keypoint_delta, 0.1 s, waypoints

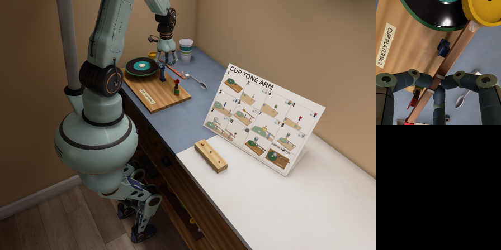R -86 765 1251, 0 100 0, 84 0 54, 11, tips 0 -18 132, 11 7 131, -7 6 132. Base. Camera 1716, 2 69 73, 100 -3 0

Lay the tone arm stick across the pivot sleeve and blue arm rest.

R501505496508500514490500502t500504498i500499500m502495497 B500500500
